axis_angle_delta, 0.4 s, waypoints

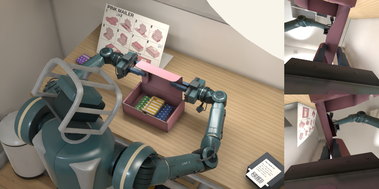R 581 -66 921, -1 100 -1, -100 -1 -2, 8. L 581 79 925, 0 -100 0, 100 0 2, 33. Base. Camera -612 -713 2340, 56 38 -74, 52 -85 -5

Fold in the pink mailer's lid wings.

right position: 0.0 0.1 -0.4; rotation: -0.74 0.61 0.28 0.8; gripper: 0.6
left position: -0.5 5.9 0.0; rotation: 0.15 0.51 0.85 0.3; gripper: 4.2
base: 0.0 0.0 0.0
